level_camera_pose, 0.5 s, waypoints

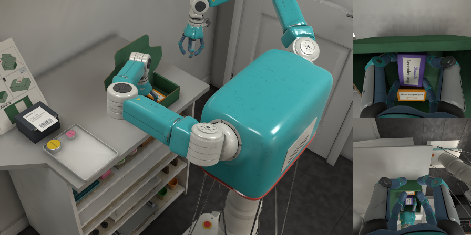R 90 998 1406, -11 99 -13, 6 -12 -99, 34, tips 0 -24 123, 24 0 123, 0 24 123, -24 0 123. L -102 1135 1227, 1 100 0, -100 1 -6, 71, tips 0 40 122, 42 0 123, 0 -44 123, -38 0 122. Base. Camera 1164, 2 70 71, 100 -3 0
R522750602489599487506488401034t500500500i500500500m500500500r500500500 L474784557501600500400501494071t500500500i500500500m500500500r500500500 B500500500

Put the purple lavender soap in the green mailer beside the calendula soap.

Rt500499500m500501500 L474785557501600501400501494056t500469489i455498479m503546479r541498482
